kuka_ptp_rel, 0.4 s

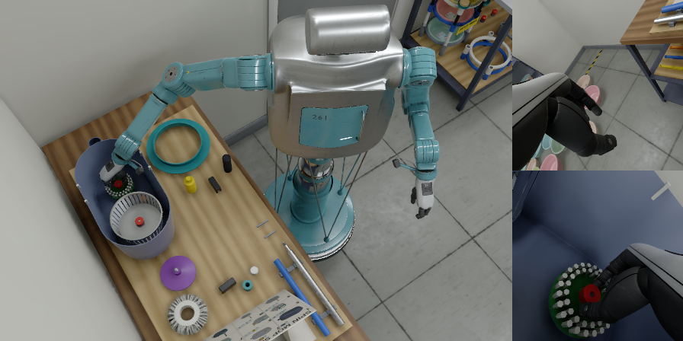R joints -39 49 31 64 44 -33 41, 127 -751 69, -2 5 -100, 35 -93 -5, 16, tips 15 24 125, 15 67 126, 6 44 74. L joints -19 14 3 138 6 -81 15, 319 280 188, 0 0 -100, -99 -13 0, 22, tips 15 -21 124, 15 -72 125, 6 -43 74. Torso joints 465. Base. Camera 979 -244 1775, -46 0 -89, 3 100 -2

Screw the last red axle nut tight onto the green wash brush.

R: PTP_REL {A1 1.17, A2 -1.06, A3 1.10, A4 0.84, A5 -3.82, A6 -2.79, A7 4.27}
R: GRIP(0.6)
R: SET_thumb({thumb_x 1.3, thumb_y 11.6, thumb_z -2.8})
R: SET_index({index_x 2.3, index_y -9.8, index_z -2.4})
R: SET_middle({middle_x 0.1, middle_y 0.1, middle_z -4.1})
